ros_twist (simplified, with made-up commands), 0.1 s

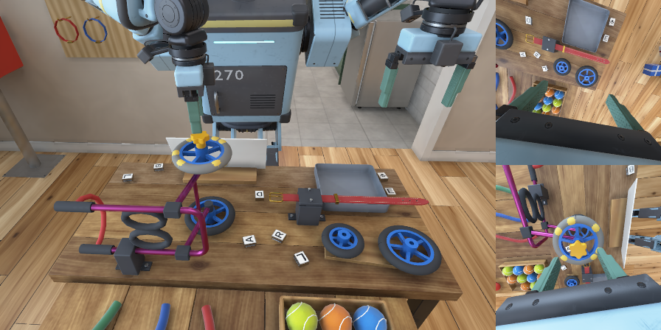R 468 -95 1107, 1 1 -100, -100 -10 -1, 69. L 509 331 1167, 0 0 -100, 0 100 0, 110. Base. Camera 1026 21 1407, -80 -1 -61, -1 100 -1

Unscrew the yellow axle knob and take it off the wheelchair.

right_twist: {linear: {x: -0.003, y: 0.003, z: -0.008}, angular: {x: -0.03, y: -0.04, z: -0.16}}
right_gripper: {position: 0.069}
left_twist: {linear: {x: 0.000, y: 0.000, z: 0.000}, angular: {x: 0.00, y: 0.00, z: 0.00}}
left_gripper: {position: 0.110}
cmd_vel: {linear: {x: 0.000, y: 0.000}, angular: {z: 0.00}}
